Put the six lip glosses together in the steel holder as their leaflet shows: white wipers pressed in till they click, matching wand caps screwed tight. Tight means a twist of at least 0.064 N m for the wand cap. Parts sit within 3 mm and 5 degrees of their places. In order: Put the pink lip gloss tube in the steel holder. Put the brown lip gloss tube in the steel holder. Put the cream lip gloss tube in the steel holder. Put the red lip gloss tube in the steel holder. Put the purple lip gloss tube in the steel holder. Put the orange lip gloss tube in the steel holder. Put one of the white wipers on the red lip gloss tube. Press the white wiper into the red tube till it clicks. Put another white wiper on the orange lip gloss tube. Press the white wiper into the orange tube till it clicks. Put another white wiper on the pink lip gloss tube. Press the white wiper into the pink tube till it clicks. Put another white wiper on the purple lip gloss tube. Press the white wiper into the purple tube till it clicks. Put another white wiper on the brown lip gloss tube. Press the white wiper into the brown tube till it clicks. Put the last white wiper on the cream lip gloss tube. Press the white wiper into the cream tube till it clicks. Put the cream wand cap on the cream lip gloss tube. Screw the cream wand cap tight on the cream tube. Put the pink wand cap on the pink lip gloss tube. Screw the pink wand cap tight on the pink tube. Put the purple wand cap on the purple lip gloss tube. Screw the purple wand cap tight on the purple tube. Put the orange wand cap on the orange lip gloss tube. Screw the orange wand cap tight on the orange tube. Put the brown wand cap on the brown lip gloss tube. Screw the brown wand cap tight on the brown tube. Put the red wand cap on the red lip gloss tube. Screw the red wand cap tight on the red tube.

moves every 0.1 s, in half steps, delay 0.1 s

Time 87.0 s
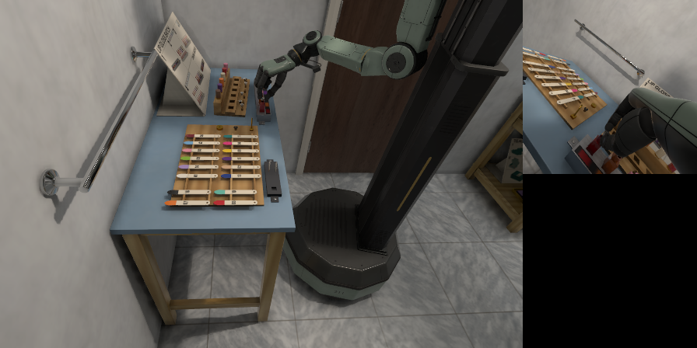C544 R510638504468594487413465464001t520542649i521571650m508552588r486548579e610579464

R501500498499498497500
R500500500499500497500
hold
hold
hold
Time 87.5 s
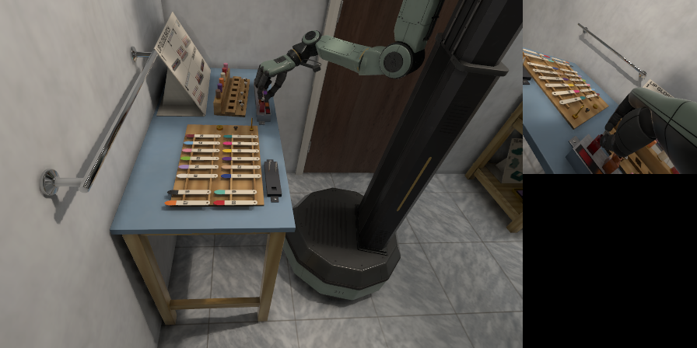C544 R510638504469594486414466462001t520542649i521571650m508552588r486548579e608579465

R500504500
R501508498
R502506501
R504502502
R502502501503500493500
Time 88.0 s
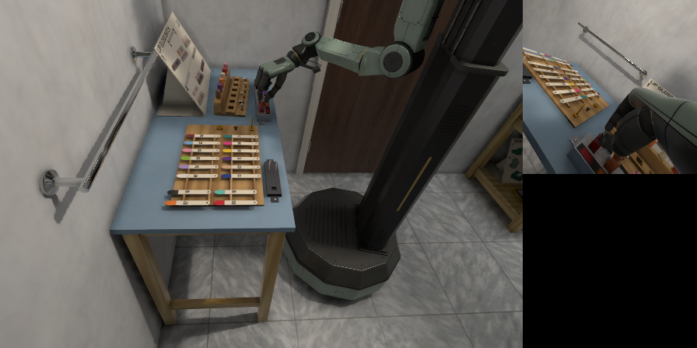C544 R510639504469594486414466463001t520542649i521571650m508552588r486548579e608579465

R496502498506500485500
R491500496510500476500m500500501
R489500495515500469500
R487500495516500468500
R489502495512500470500
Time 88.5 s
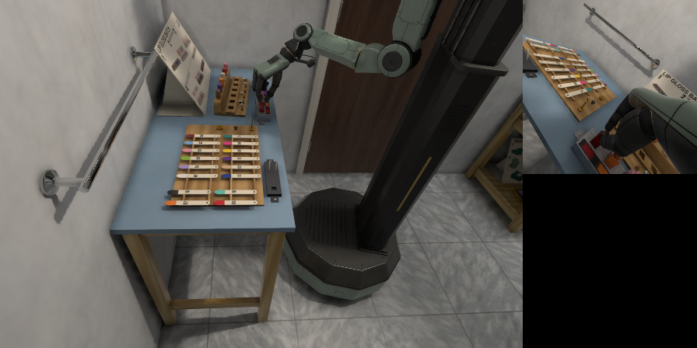C544 R510640504489599495409488460001t520542649i521571650m508552588r486548579e607579467

R494502498508500482500
hold
R500500500
hold
hold
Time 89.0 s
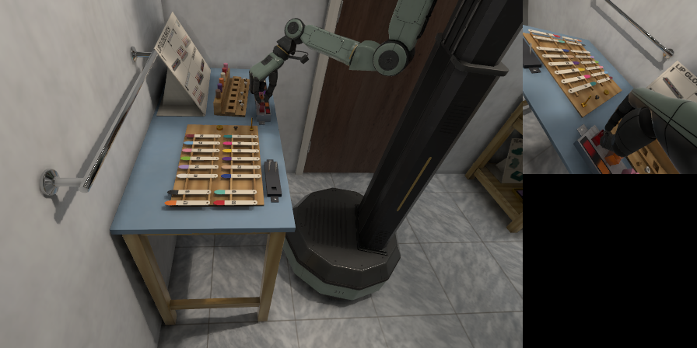C544 R509641504500600500408501460001t520542649i521571650m508552588r486548579e604580470

Rt500501500i500499500
hold
Rt500499500i500501500
hold
Rt500499500i500501500
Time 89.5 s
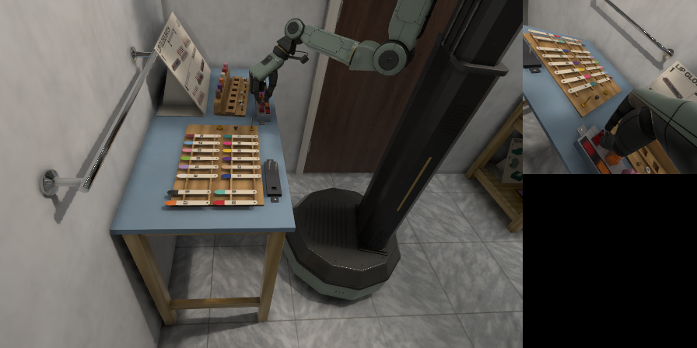C544 R509641504500600500408500460002t520541649i521572650m508552588r486548579e604580470

Rt500498500i500502500
Rt500497500i499504500
Rt500496500i499503500
Rm500500501r500500501
Rt500499500
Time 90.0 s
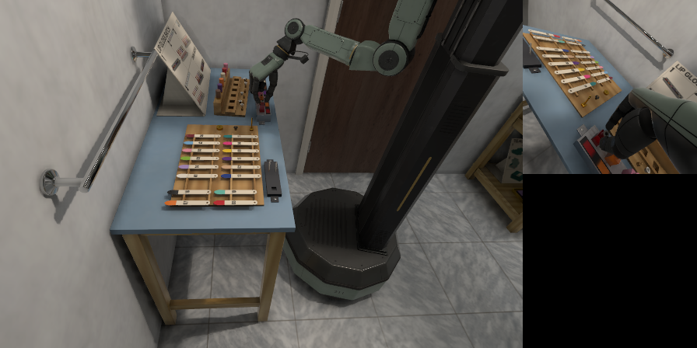C544 R509641504500600500408500460007t519537649i521575650m508552589r486548579e604580470

R500498500
R500488500
R502478501
R511480505
R518486508
R512492507
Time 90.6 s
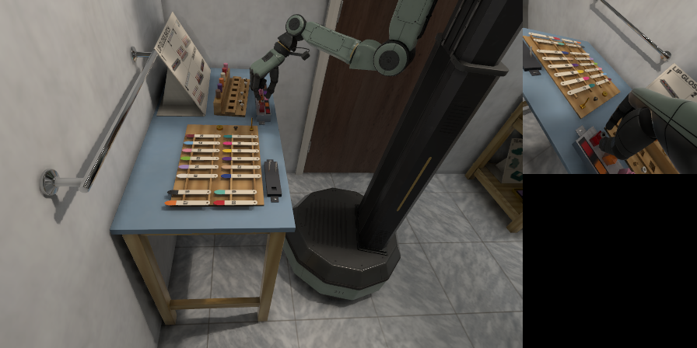C544 R510637504500600500408500460008t519537649i521575650m508552589r486548580e605580470

hold
hold
hold
R508506501
R516510504
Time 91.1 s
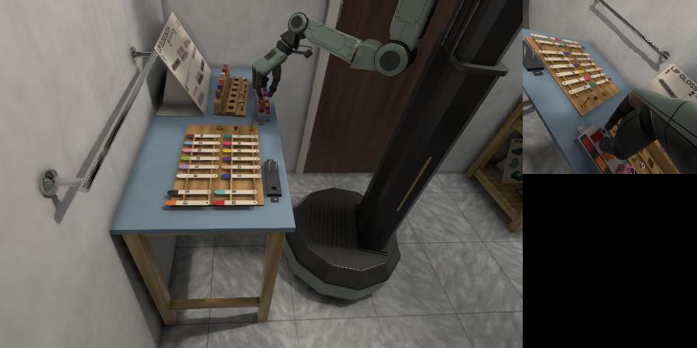C544 R512636505500600500408500460008t519537649i521575650m508552589r486548580e605580469

R511510505
R504510502
R500512500
R498514499
R500520500i500501500
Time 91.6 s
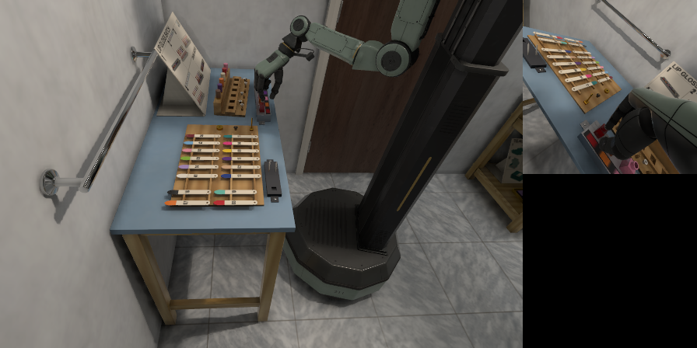C544 R514639506500600500408500460008t519537649i521574650m508552589r486548580e606579469

R503526499
R504526500
R504526502i499504502
Ri499505502
Ri499507502
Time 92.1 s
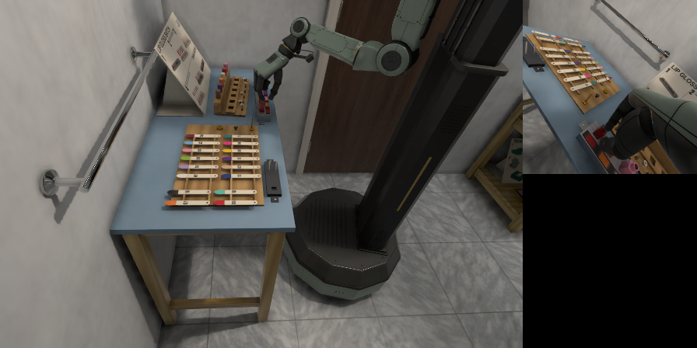C544 R513640506498600500408498460006t519537649i521571649m508552589r486548580e606579469

R507528499i499508502
Ri499509502
R505524498i499509503
R500508500500498494500i498509503
R489490506500496494500i498510503
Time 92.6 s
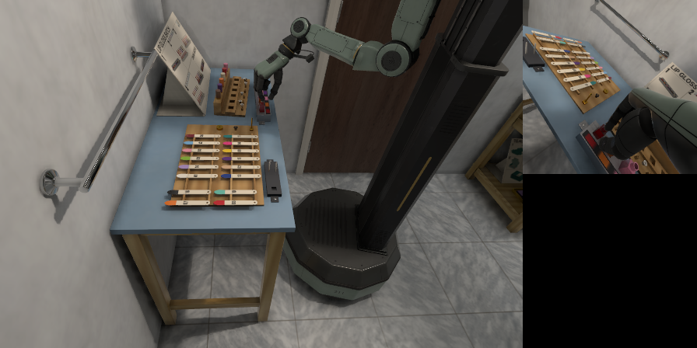C544 R513640506498600500408498460007t519537649i521572649m508553589r486548580e606580469

R456486523500488496500
R424486537501480498500
R412490545500476500500i501496499
R414496544500476500500i501494498
R434504533500480500500
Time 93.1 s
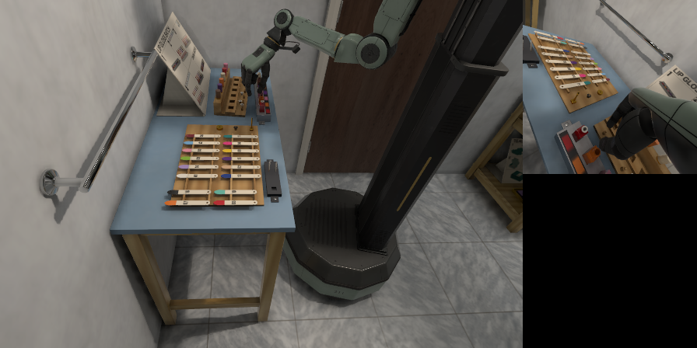C544 R499637513500600500415500448011t519537649i520581652m508553590r486548580e590578481

R457510521500484500500
R481506509
R497500503501498503500
hold
R500500500
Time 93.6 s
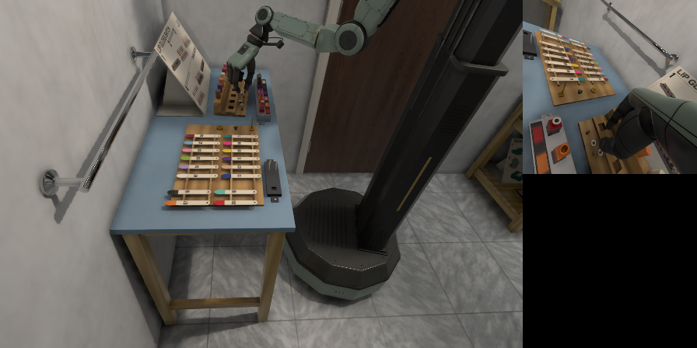C544 R488638518500600500422500437008t519537649i521576650m508553589r486548580e578574490

R500502500
R500512500e500510500
R500528500e500528500
R500540500e500540500
R500542500e500542500
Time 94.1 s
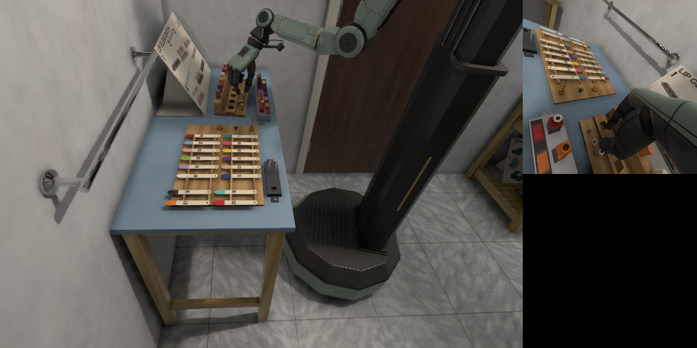C544 R489641518500600500422500438008t519537649i521576650m508553589r486548580e578577490

R500538500e500540500
R500526500e500530500
hold
hold
hold
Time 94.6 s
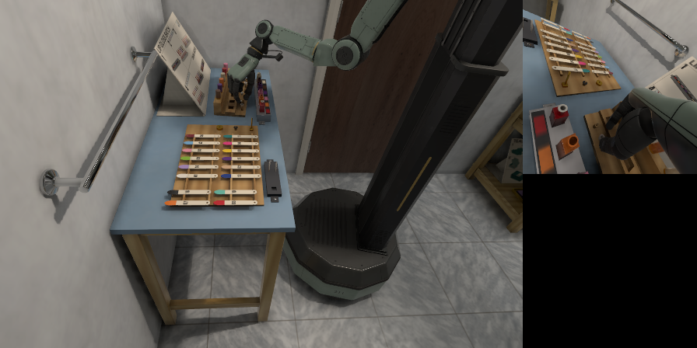C544 R488650518500600500422500438008t519537649i521576650m508553589r486548580e578586490

hold
R498514499500496500500
R498526499500494500500
R500528500500494500500
R499522502
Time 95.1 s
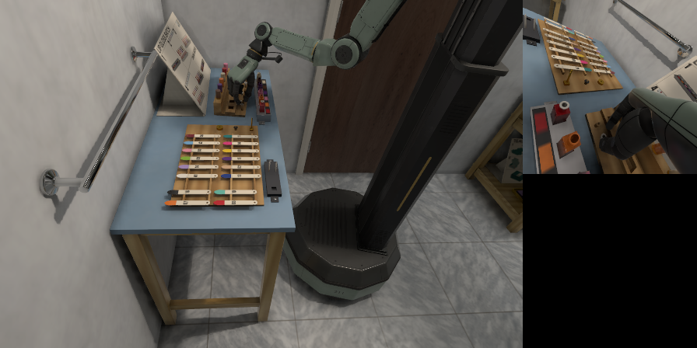C544 R488652518500600500423500436008t519537649i521576650m508553589r486548580e577585491

hold
R500502500
Rt499500499
hold
Rt499503500
Rt499504500i500497500
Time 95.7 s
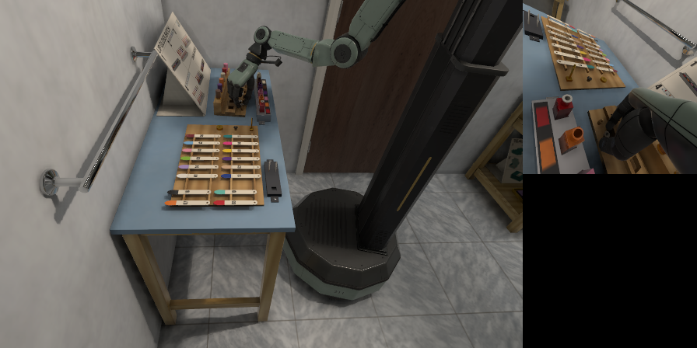C544 R488655518500600500424500435008t520537648i521575650m508553589r486548580e576585491

Rt499504500
Ri500496501
Ri500501500
Rt499502500i500500499m500500499r500500499
Ri500499499m500500498
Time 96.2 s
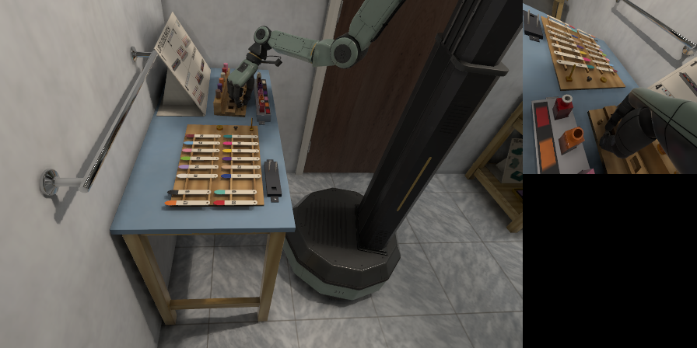C544 R488655518500600500424500435003t520540649i521572650m508553589r486548580e576585491

Rr500500498
Rt499502499
hold
hold
R500482500
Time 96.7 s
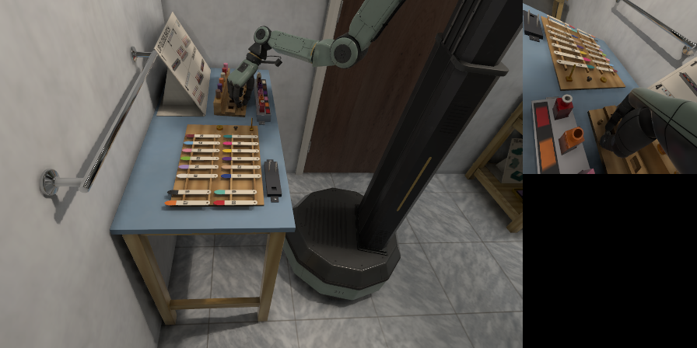C544 R488655518500600500424500435001t520542648i521572650m508553588r486548578e576585491

R500462500t499501500
R502442501t500501500
R504432500
R522436498493506506500
R542450498488514512500
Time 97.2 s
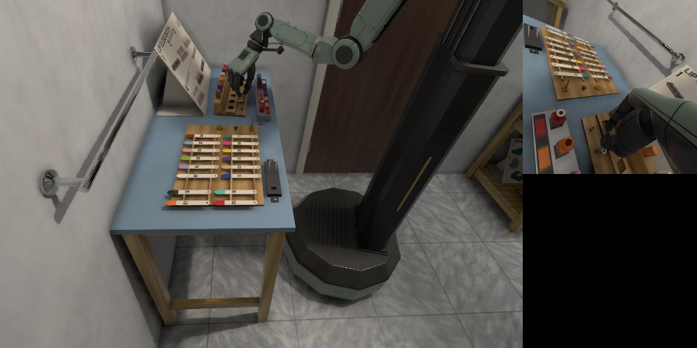C544 R489641518498600500424499435001t519542649i521572650m508553588r486548578e577585490

R558472496487520516500
R565492495486520518500
R565502495485520520500
R560506497487522521500
R545512497487520521500
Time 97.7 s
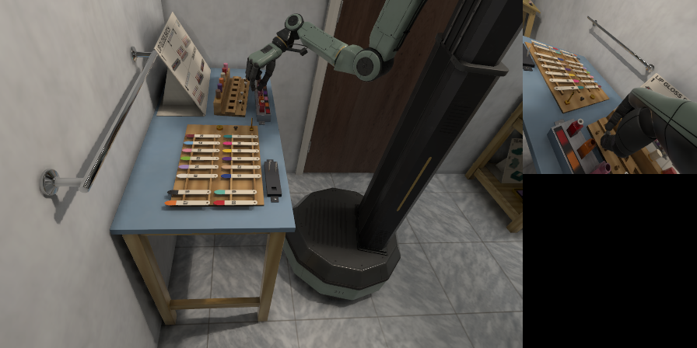C544 R505636517480597489415477452001t519542649i521572650m508553588r486548577e595590480

R529514497490518518500
R513510499496510509500
hold
hold
hold
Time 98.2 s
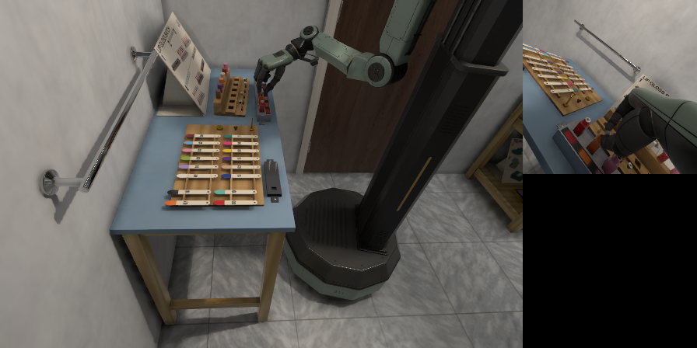C544 R509638517469594487414466462001t519542649i521572650m508553588r486548577e603591472

R503502499
R503502497498500499500
R503506497
R503508499
R502508501
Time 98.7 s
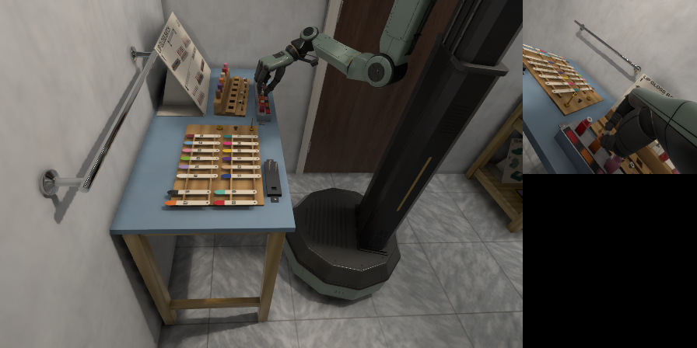C544 R510639516469594486414466462001t519542649i521572650m508553588r486548577e603591472

R504504502
R502500501503500493500
R496500498508500486500
R491500496512500477500
R489500495512500470500
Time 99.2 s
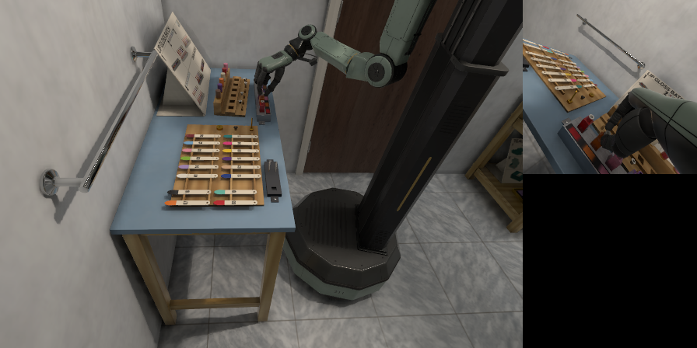C544 R510640516477597490412474461001t519542649i521572650m508553588r486548577e602591472

R487500495514500467500
R489502495513500469500
R494502498508500482500
hold
hold
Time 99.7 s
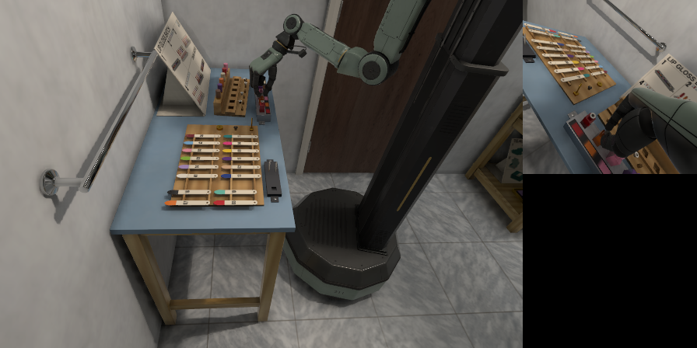C544 R509641516501600500408501460001t519542649i521572650m508553588r486548577e598591476

hold
hold
hold
Rt500499500i500499500
Ri500501500
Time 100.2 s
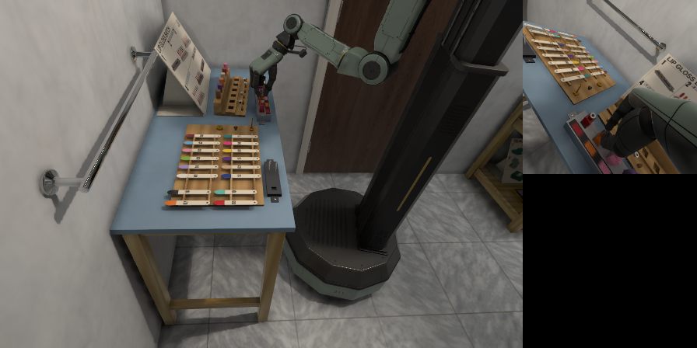C544 R509641516500600500408500460001t519542649i521572650m508553588r486548577e598591476

Rt500499500
Rt500499500i500502500
Rt500498500
Rt500498500i499502500
Rt500497500m500500501r500500501
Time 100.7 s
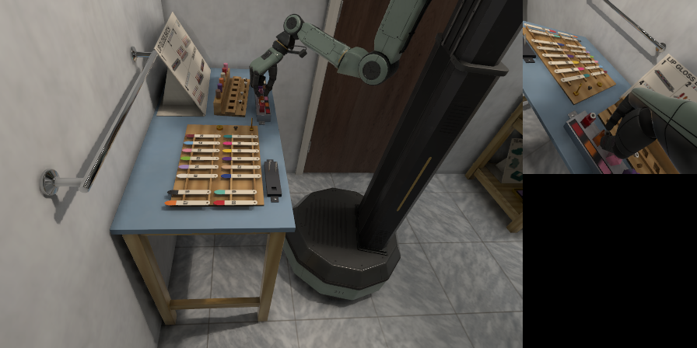C544 R509641516500600500408500460004t519540649i521574650m508553588r486548577e598591476

R500494500i500501500r500500502
R500484500m500500502
R503480503
R511482509
R513488510
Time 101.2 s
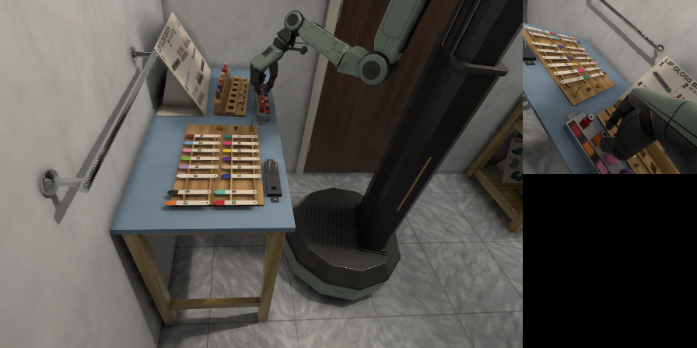C544 R509637516500600500408500460007t519537649i521575650m508553590r486548579e598591476

R507496505500500500500
hold
hold
R507504503
R513508505
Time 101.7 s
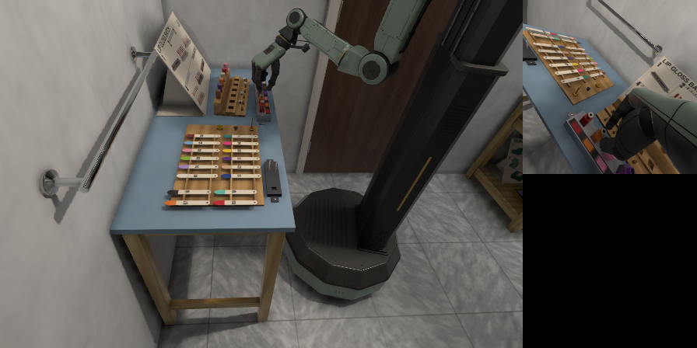C544 R511636517500600500408500460007t519537649i521575650m508553590r486548579e598591476

R510510502
R504510500
R500512500
R500514500
R501520498
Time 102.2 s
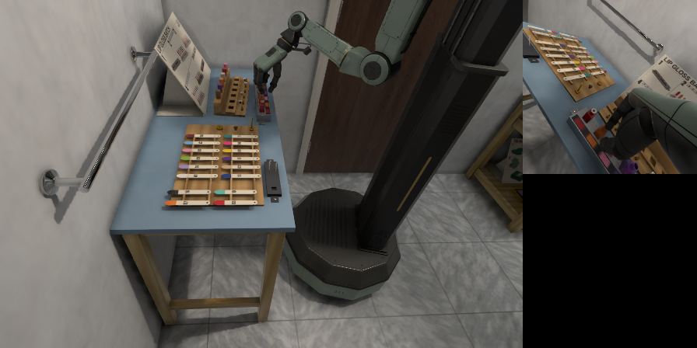C544 R512639518500600500408499460007t519537649i521574649m508553590r486548579e599591475

R503526499i499502501
R502526501i499503501
R503528503i499505502
hold
Ri498507503
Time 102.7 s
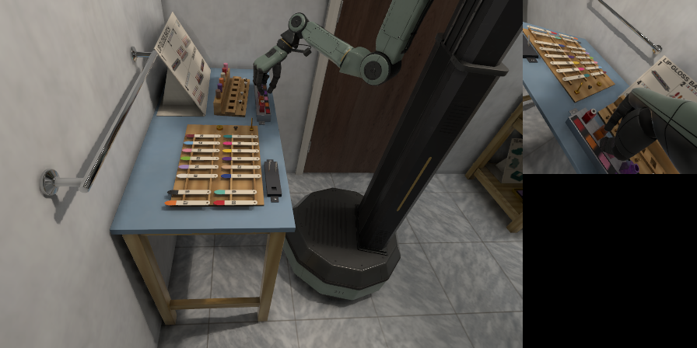C544 R512639518498600499409498460006t519537649i522571649m508553590r486548579e599590475

Ri498508503
Ri498509503
R504526502
R498510504502498494500i498510502
R489494506502492494500i498510502
R459488511503472497500i498510502
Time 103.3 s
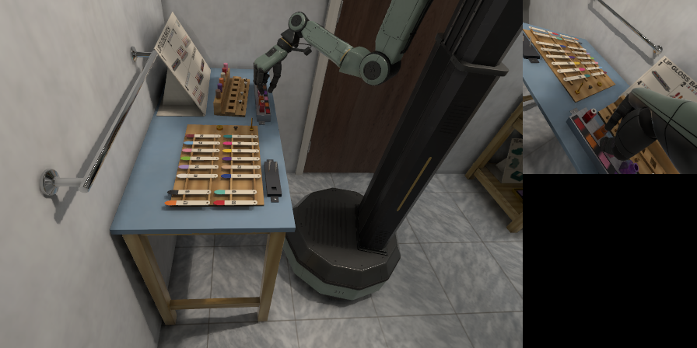C544 R512639518499600499409498458008t519537649i521576651m508553590r486548579e599591476

R430484516503452499500i499504500
R422490520501446498500i501496499
R424496520501448498500i501494498
R434502518500448500500i501495499
R450510511500450500500
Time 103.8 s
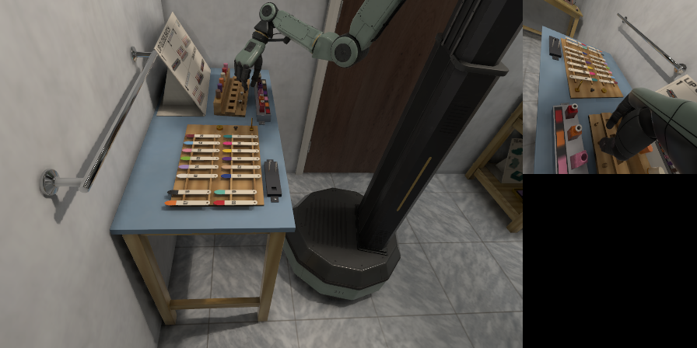C544 R494637523500600500437501423009t519537649i521577650m508553590r486548579e577585493

R464518509500452500500
R475526507500454500500
R488534504499454502500
R495540502499456502500
R497536501502460501500
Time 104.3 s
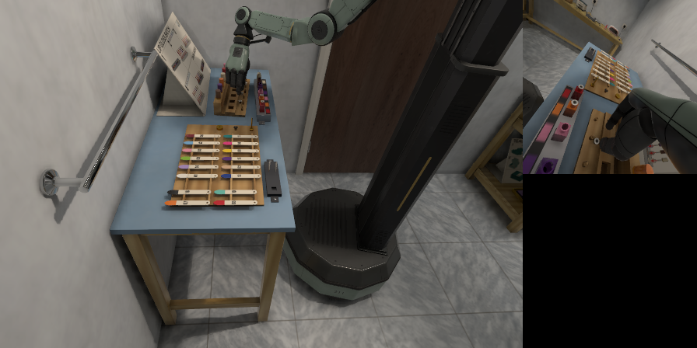C544 R486644525500600500478500402008t519537649i521575650m508553590r486548579e557573505

R498528499502468501500
R501516498500484500500
R502504501500496500500
hold
hold
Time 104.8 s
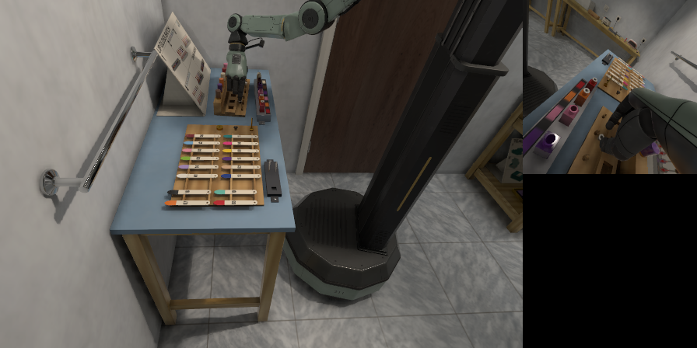C544 R486650525500600500497500400008t519537649i521575650m508553590r486548579e549566509

R500514500500504500500
R498526499500508500500
R498526499
R500520500500502500500
R500512500
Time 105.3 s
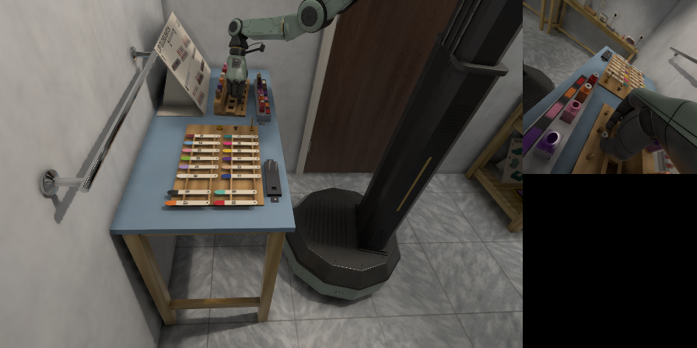C544 R486654525500600500494500400008t519537649i521575650m508553590r486548579e548565510

hold
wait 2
Rt500501500i500498500
Rt500504500i500495500
hold
Rt500501500i500499500m500500499
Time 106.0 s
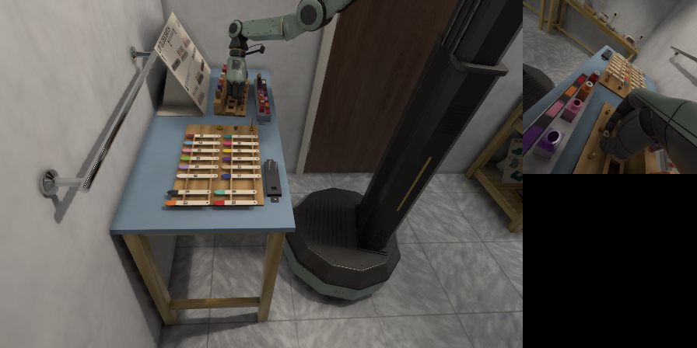C544 R486655525500600500494500400006t519538649i521574650m508553590r486548579e547564511

Rt500501500i500499500m500500498r500500499
hold
hold
Rt500502500i500499500r500500499
Rm500500499
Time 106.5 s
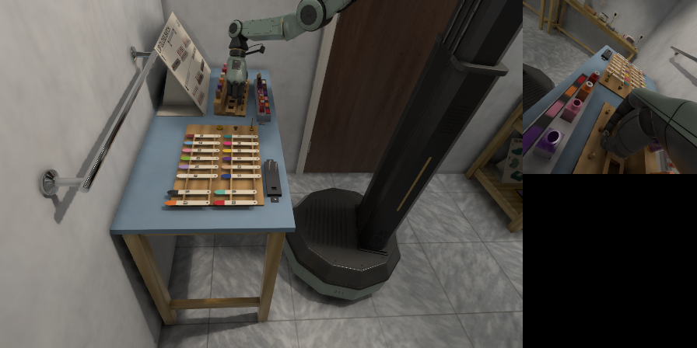C544 R486655525500600500494500400003t519540649i521571650m508553588r486548579e547564511

Ri500498500
hold
R500496500
R500482500
R502464501m500500501
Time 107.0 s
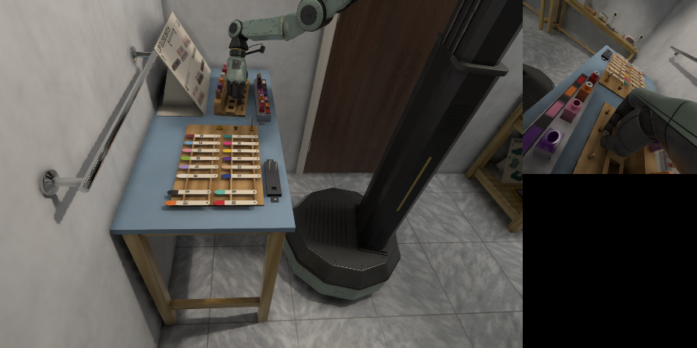C544 R486655525500600500494500400002t519541649i521571651m508553587r486548578e547564510

R503444499500502500500
R504432500
R518438503494510500500
R533450509487518501500
R547472513482522501500
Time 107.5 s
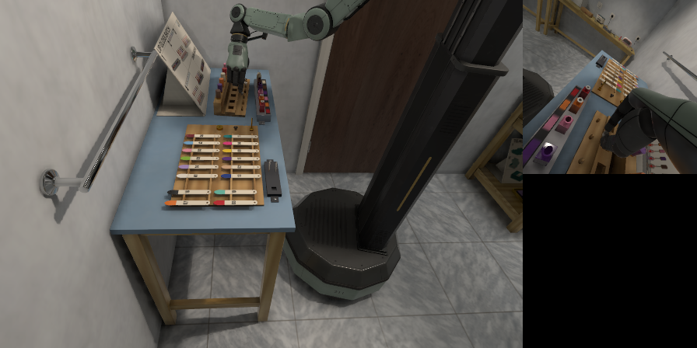C544 R487640525499600499490498401002t519541649i521570651m508553588r486548578e554571507

R551490513480526502500
R554500512479526504500
R551502513481526505500r500500501
R549504512481526505500
R546504510482526508500
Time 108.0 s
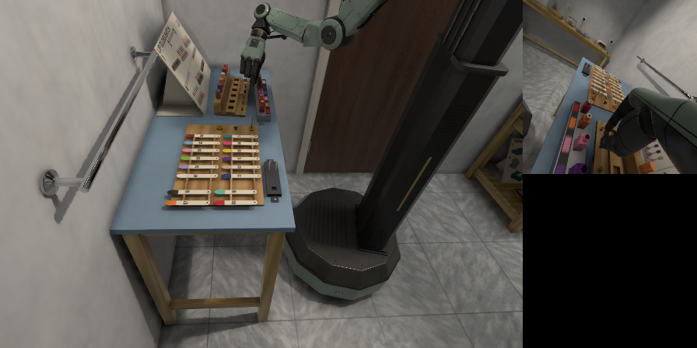C544 R501636528493598482467481408002t519541649i521570651m508553588r486548578e569578507

R534510508484526508500
R519514506486522507500
R510510502492512503500
hold
hold
